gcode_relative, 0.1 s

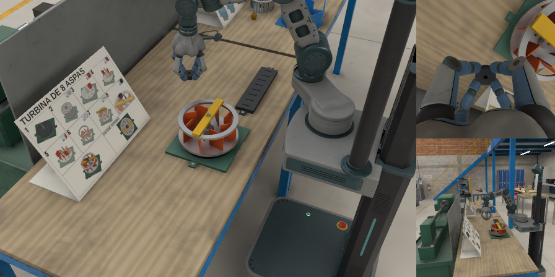R 548 34 166, 2 0 -100, 23 97 0, 30, tips 0 -24 156, 24 0 156, 0 25 157, -25 0 157. Base. Camera -61 1186 1070, 31 -66 -68, -91 -42 -1

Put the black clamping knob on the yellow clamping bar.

G91 G1 X-9.5 Y4.9 Z0.1 A-0.1 B0.0 C10.2 S15.6
